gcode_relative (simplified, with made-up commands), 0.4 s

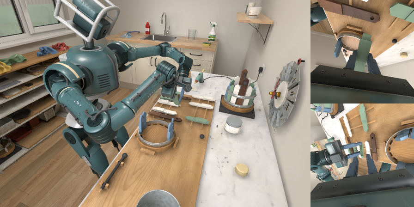R 455 19 1104, 0 65 -76, 0 -76 -65, 24. L 457 94 1032, -1 -65 -76, 100 0 -1, 30. Base. Camera 637 -705 1501, -30 80 -53, 93 36 2

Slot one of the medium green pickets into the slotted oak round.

T1 G91 G1 X0.9 Y12.5 Z-13.3
T2 G91 G1 X-0.4 Y-0.3 Z0.4 A0.0 B0.0 C0.0 S21.1
